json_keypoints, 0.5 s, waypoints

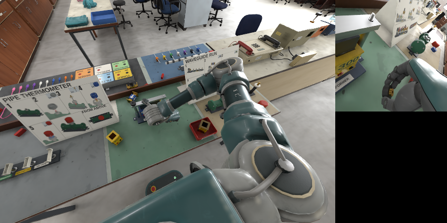R 404 -176 63, 4 -2 -100, 26 -96 3, 22, tips 15 26 124, 24 62 125, 6 64 125, -10 42 56, -22 41 51. Base. Head -24 57. Camera 117 -32 651, 49 -22 -84, -41 -91 0
{"arm": {"points": [399.9, -173.1, 183.0, 398.7, -155.7, 62.4, 409.7, -196.2, 63.8], "thumb": [14.7, 26.1, 124.2], "index": [23.9, 62.1, 125.1], "middle": [6.3, 63.8, 125.2], "ring": [-9.8, 41.8, 56.3], "little": [-21.9, 41.3, 51.3]}, "base": [0.0, 0.0, 0.000], "head": [-0.420, 1.000]}

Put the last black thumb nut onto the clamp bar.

{"arm": {"points": [356.8, -131.1, 184.4, 374.7, -131.4, 64.9, 364.0, -156.1, 66.4], "thumb": [15.8, 39.8, 121.0], "index": [22.8, 55.4, 123.1], "middle": [6.3, 55.8, 122.2], "ring": [-10.8, 42.8, 55.3], "little": [-21.4, 40.9, 51.7]}, "base": [0.1, 0.1, 0.000]}
